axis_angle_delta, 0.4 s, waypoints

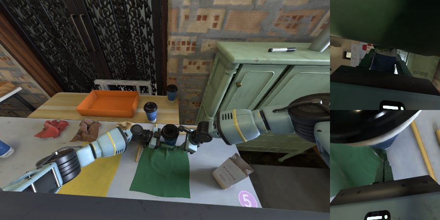R 465 -80 22, 8 36 -93, 98 -22 0, 2. L 489 -11 37, -1 -93 -37, 100 -1 0, 58. Base. Head 3 45. Camera 162 4 628, 71 4 -71, 5 -100 0

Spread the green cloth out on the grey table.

right position: 0.1 0.0 0.1; rotation: 0.50 -0.79 0.36 0.1; gripper: 0.0
left position: 0.0 0.0 0.0; rotation: 0.69 0.72 -0.10 0.1; gripper: 5.2
base: 0.0 0.0 0.0
